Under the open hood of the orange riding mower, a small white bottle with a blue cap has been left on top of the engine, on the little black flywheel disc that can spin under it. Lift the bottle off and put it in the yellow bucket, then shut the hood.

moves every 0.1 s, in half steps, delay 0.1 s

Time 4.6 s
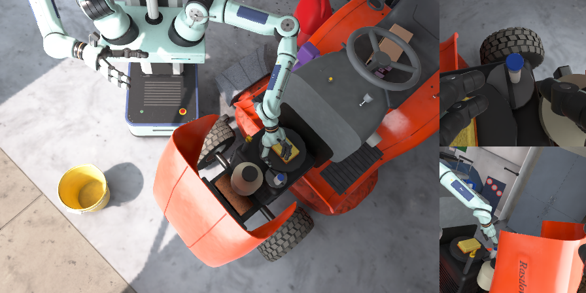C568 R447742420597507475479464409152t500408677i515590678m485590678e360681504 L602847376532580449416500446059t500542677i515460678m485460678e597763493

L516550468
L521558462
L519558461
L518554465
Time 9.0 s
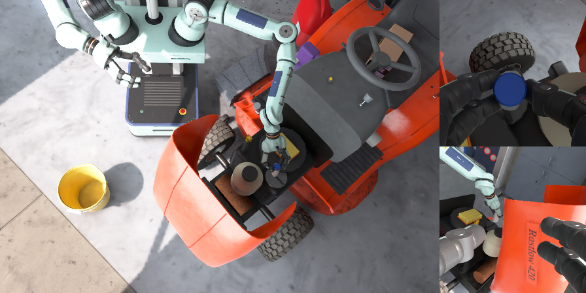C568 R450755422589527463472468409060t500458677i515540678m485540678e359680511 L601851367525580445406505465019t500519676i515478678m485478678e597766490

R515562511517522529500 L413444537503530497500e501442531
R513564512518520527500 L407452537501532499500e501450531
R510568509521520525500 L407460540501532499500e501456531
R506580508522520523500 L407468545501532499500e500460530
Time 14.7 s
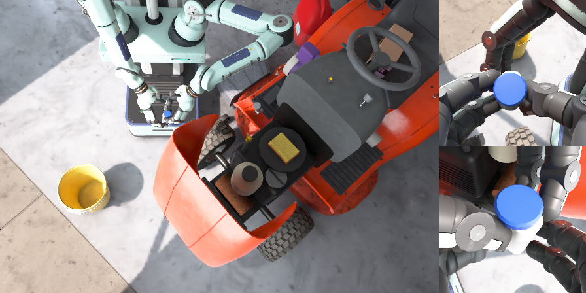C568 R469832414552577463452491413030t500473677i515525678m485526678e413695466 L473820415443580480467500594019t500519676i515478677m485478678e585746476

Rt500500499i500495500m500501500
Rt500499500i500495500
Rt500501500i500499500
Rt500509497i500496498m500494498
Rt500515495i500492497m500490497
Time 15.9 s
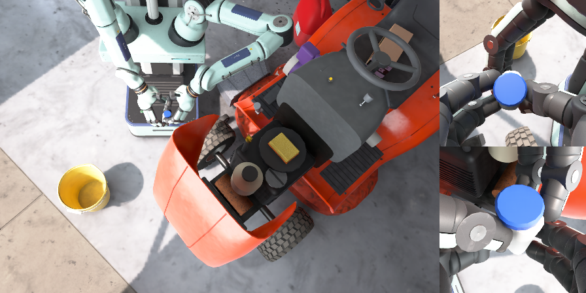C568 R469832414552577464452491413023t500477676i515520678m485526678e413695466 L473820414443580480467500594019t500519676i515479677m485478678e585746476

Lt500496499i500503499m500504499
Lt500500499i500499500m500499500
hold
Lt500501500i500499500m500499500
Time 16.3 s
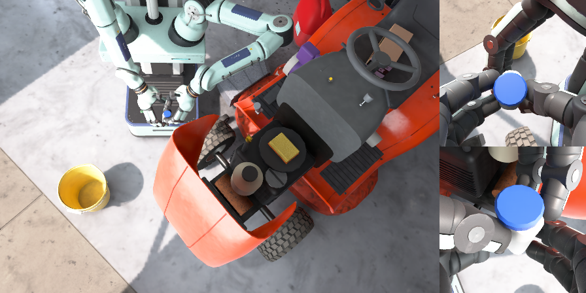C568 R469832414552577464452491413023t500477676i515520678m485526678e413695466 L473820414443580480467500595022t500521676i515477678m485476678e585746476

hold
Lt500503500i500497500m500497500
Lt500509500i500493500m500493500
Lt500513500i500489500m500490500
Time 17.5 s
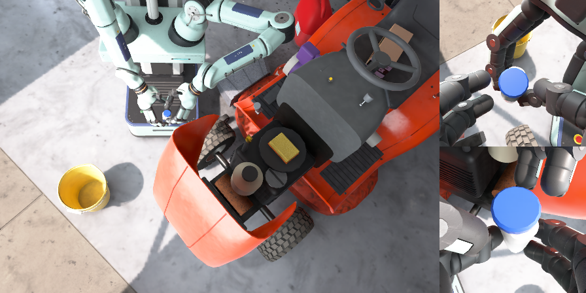C568 R469832414552577463452491413021t500478676i515519677m485524678e413695466 L475817415443580480467500594046t500535676i515466678m485466678e586745479

L535420513501486501500
R497502500 L529412510500472503500e507442566
R487510494500504500500 L522406509499464504500e499434569
R475522486501510501500 L519404509499464504500e492430571
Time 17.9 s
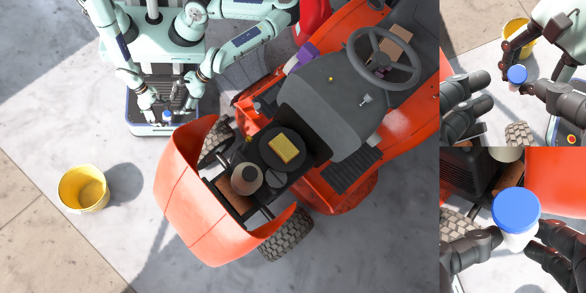C568 R468832414552577463452491413021t500478676i515519677m485524678e413695466 L483798418446579472454500589046t500535676i515466678m485466678e589735492

R461536478503514500500 L517402508499464504500e483430572
R448548471504518501500 L519402506499462504500e481432572
R436558463504522501500 L519402506499462504500e476438570
R430564458503524503500 L519402506499462504500e473442565
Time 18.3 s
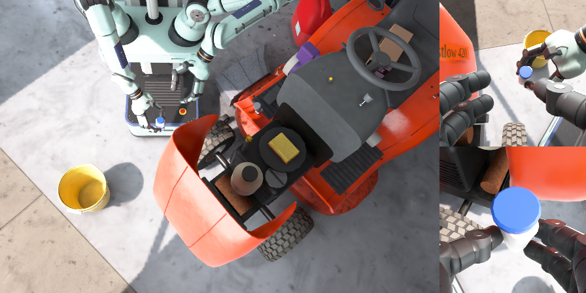C568 R461839410548578461444492417021t500478676i515519677m485524678e414700461 L487780419452577458434500575046t500535676i515466678m485466678e586720508

R426570460504526504500 L516404504499462504500e469448558
R426568460504526504500t500511496m500492497 L511404502499462504500e464448548
R424568458503526503500t500513496i500489497m500491497 L506410497499464504500e458450537
R424568458503526503500i500489496 L500414492499464504500e453448528
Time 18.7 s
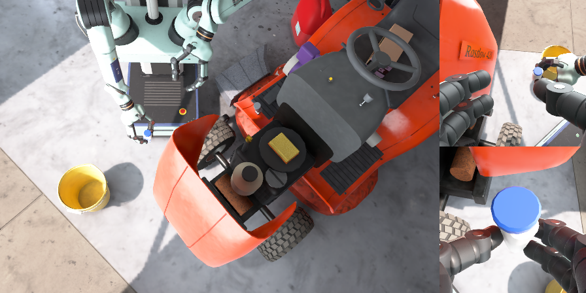C568 R444855399537581455429494430020t500478676i515519677m485523678e416710450 L491756420465575444414498551046t500535676i515466678m485466678e579708520

R424570458503526503500t500514495i500488496m500490497 L494420486499462504500e443444518
R425568461503524503500t500515494m500489496 L486424482499462504500e435442511
R425568461504524501500i500488495 L479430478497462503500e425442505
R423568460503526500500t500516493i500486495m500488496 L475434474497462503500
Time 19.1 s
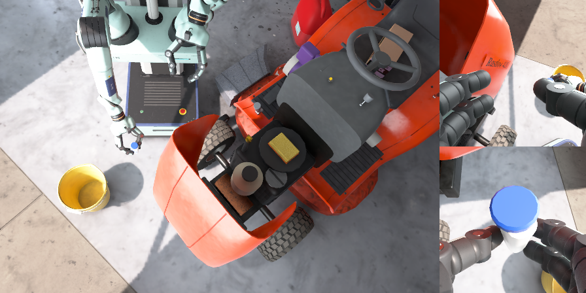C568 R428870390527583451417494444020t500479676i515519677m485523677e414723440 L490740417479574436404495526046t500535676i515466678m485466678e567697525

R423568460503526500500t500514495i500488496m500490497 L469440469497462503500
R423568462504524501500t500516494i500487496m500489497e472564466 L463446463497464503500
R429564465504522501500e467560470 L459454462499466501500
R433560469503520500500t500515495i500488496m500490497e469558475 L457458461497466503500
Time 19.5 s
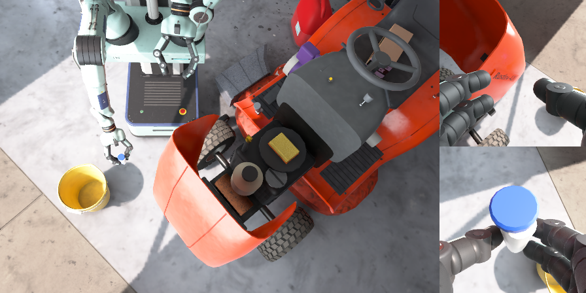C568 R411885381519585450409496460020t500479676i515518677m485523677e408737432 L483728410495573432400493499046t500535676i515466678m485466678e547684524

R435558468503520500500t500513495i500489496m500491497e469556477 L457464461497468503500
R432560468504520501500t500511496i500491497m500493498e462558479 L453470457497470503500e375472483
R429562465503522500500e458560481 L450474457497472503500e384482473
R425564464503522500500t500512496i500490497m500492498 L453482460499474501500
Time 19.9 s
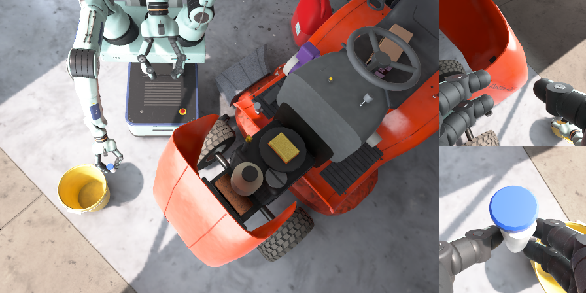C568 R399896375512586450404497471020t500478676i515518678m485523677e400750426 L475721402508572432403491479046t500535676i515466678m485466678e521676522

R423566465504522498500e468568487 L465486468499480501500
R422568464504522498500i500490496e466574490 L476492478499488501500
R421568465504524498500t500513495i500489496m500491497e452576494 L487494488499494501500
R421566465503524500500t500514495i500488496e450574498
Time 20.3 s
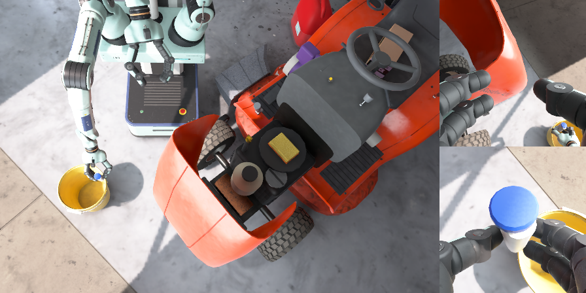C568 R380913366504587452401499489020t500478677i515518678m485523678e391765423 L467718394518573434407490464046t500535676i515466678m485466678e502675516

R419564467503522500500t500516494i500487496m500489497e456574503
R419566470503522500500t500517493i500487495e452580508
R418566471503522500500
R417566473501524499500m500489496 L500500500
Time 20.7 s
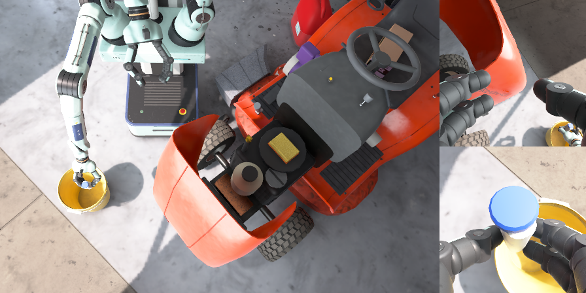C568 R363927359497589454400500506020t500479676i515518678m485523678e379782424 L467718394518572433407489464046t500535676i515466678m485466678e501675516

R415564477500524500500
R420560481500522500500
R429552486499520501500
R436542493497516500500
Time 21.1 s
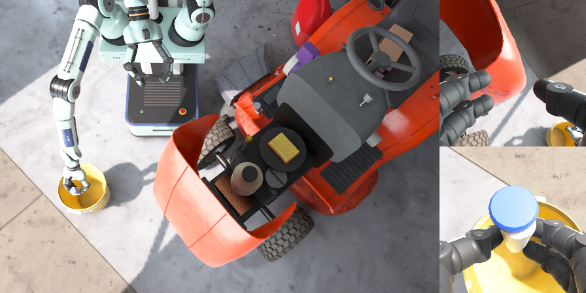C568 R345941354490589456403500523020t500479676i515518678m485523677e365801430 L467718394518572433407489464046t500535676i515466678m485466678e501675516

R455530496497512500500
R467520497499508501500t500515494i500488496m500491497
R484512496499504501500t500516494i500487495m500490497
Rt500511496i500491497m500493498
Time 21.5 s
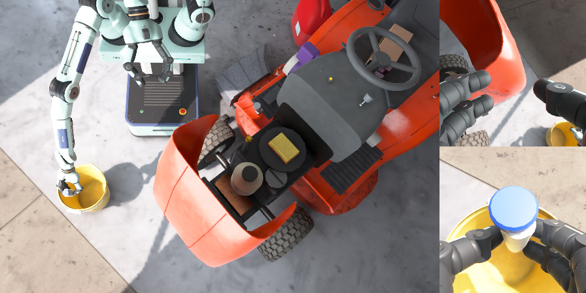C568 R336947353486589457405500531020t500479676i515518678m485523677e359814436 L467718394518572433407489464046t500535676i515466678m485466678e501675516

R497500500
R500498500
hold
hold
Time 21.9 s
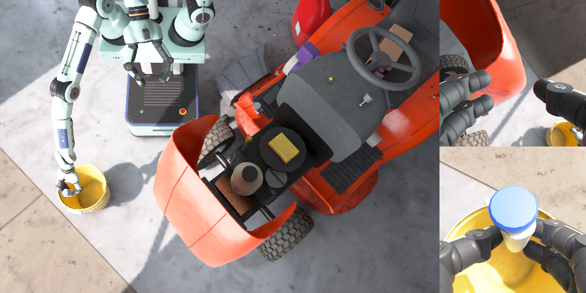C568 R336947353486589456405500531020t500478676i515518678m485523678e359815437 L467718394518572433407489464046t500535676i515466678m485466678e501675516

hold
R500500500
R500506500 L500506500
R500514500e500514500 L500514500e500514500
R500522500e501518496 L500522500e500524500
R500528500e501526496 L500528500e500532500
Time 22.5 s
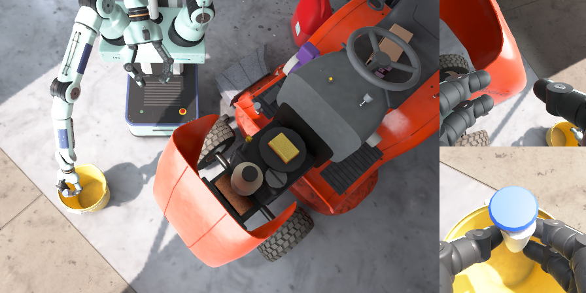C568 R335948353486589456405500531020t500478676i515518678m485523678e359817437 L467719394518572433407490464046t500535676i515466678m485466678e501676516

R499532499e500532500 L500534500e500536500
R500542500e499542501 L500540500e500540500
R500548500e499552504 L500548500e501542501
R500552500e499556507 L501552501e503542500
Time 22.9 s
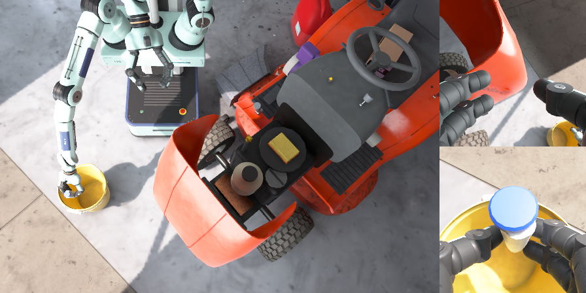C568 R336956353486589456405500531020t500478676i515518678m485523678e359824437 L467727394518572433407489464046t500535676i515466678m485466678e501684516

R500550500e500556506 L501550501e503542500
R503546500e501548501 L500546500e500542500
R500540500e500540500 L500542500e500542500
R500540500e500540500 L500540500e500542500
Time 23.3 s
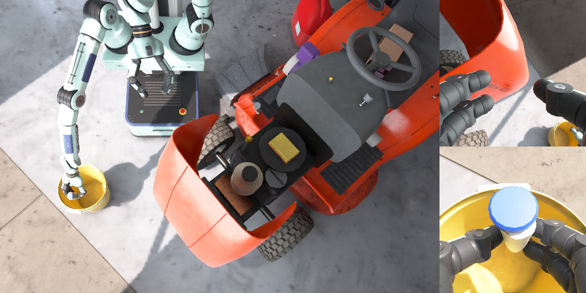C568 R336965353486589456405500531020t500478676i515518678m485523678e359836438 L467736394518572433407489464046t500535676i515466678m485466678e502693516

R499538499e500538497 L500538500e500542500
R500540500e501540499 L500540500e500542500
R500538500e499538499 L500540500e500542500
R500542500e499544501 L500542500e500542500
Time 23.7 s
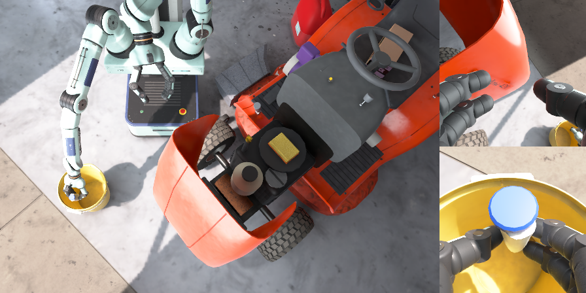C568 R335975353486589456405500531020t500478676i515518678m485523678e359845438 L467746394518572433407489464046t500535676i515466678m485466678e502702516

R500542500e500542500 L500542500e500542500
R501542501e501540499 L500540500e500542500
R500542500e500542500 L501542501e500542500
R500542500e500542500 L501542501e500542500
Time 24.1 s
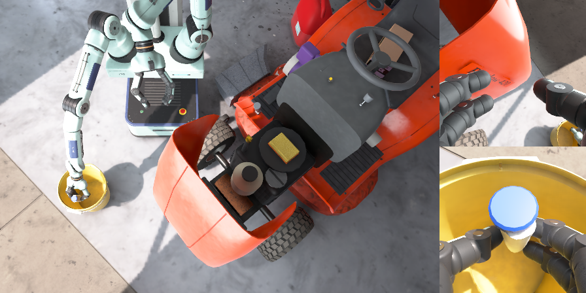C568 R336984353486589456405500531020t500478676i515518678m485523678e359853438 L467755394518572433407489464046t500535676i515466678m485466678e502711516

R500540500e501540499 L500542500e500542500
R500538497e500538497 L500540500e500542500
R500542500e500542500 L500542500e500544500
R500542500e500542500 L500542500e500544500
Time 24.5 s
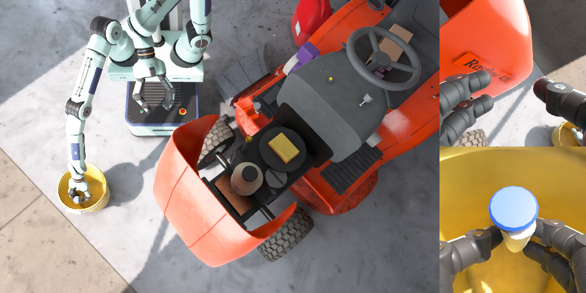C568 R336993353486589456405500531020t500478676i515518678m485523678e359862438 L467764394518572433407489464046t500535676i515466678m485466678e502720516

R500542500e500544500 L500544500e500542500
R500540500e500542500 L500542500e500542500
R500544500e500544500 L500542500e500542500
R500544500e500544500 L501542501e500544500
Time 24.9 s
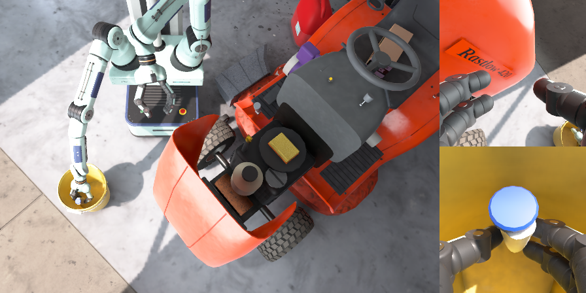C568 R336999353486589456405500531020t500478676i515518678m485523678e359871438 L467773394518572433407489464046t500535676i515466678m485466678e502729516

R500544500e500544500 L501544501e500544500
R499540499e500540500 L500542500e500542500
R500540500e500540500 L500542500e500542500
R500540500e500538497 L500540500e500542500
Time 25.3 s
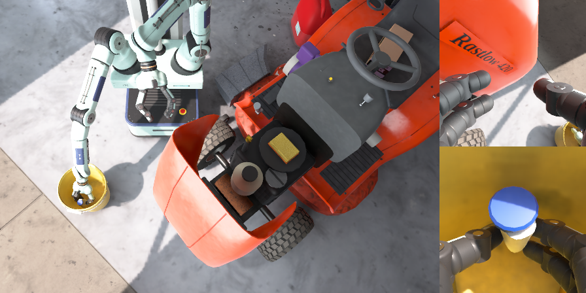C568 R336999353486589456405500531020t500478676i515518678m485523678e359881438 L467781394518572433407490464046t500535676i515466678m485466678e502738516

R500544500e500542500 L500544500e500544500
R500544500e500546500 L500544500e500544500
R501542501e501540499 L500542500e500542500
R500540500e501540499 L500540500e500542500
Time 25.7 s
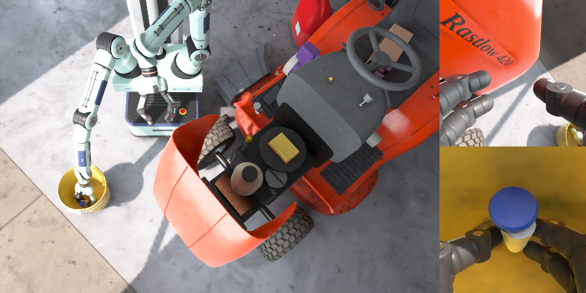C568 R336999353486589456405500531020t500478676i515518678m485523678e359890438 L467791394518572433407489464046t500535676i515466678m485466678e502747516

R500540500e500540500 L500542500e500542500
R500540500e500538497 L500540500e500542500
R500532500e500526492 L501532501e499542501
R501524499e501518490 L501524501e499536501
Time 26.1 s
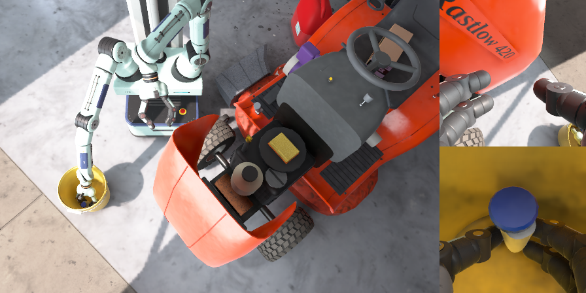C568 R336999353486589456405500531020t500478676i515518678m485523678e359898438 L467800394518572433407489464046t500535676i515466678m485466678e502756516

R500516500e501512496 L500516500e500522500
Re500508500 L500508500e500508500
R499502499 Le500502500
hold
